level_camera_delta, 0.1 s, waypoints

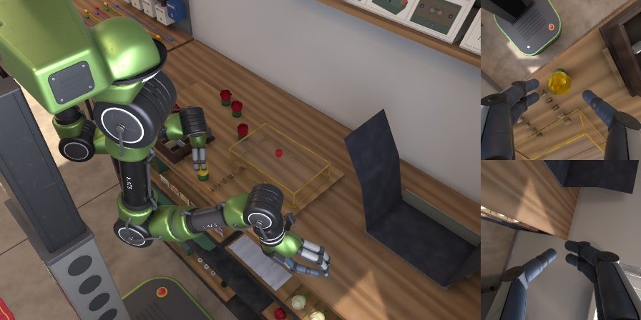R 155 917 546, 76 62 -20, 60 -79 -16, 13, tips 0 -15 146, 12 14 146, -12 14 147. L -164 1062 1063, 0 100 0, -2 0 100, 66, tips 0 42 146, 12 -41 147, -12 -40 146. Base. Camera 1164, -2 71 70, 100 3 0

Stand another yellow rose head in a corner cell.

R500500500499500500499t500500500i500500500m500499499 L501505500500500500498t500498500i500502500m500502500 B500500500
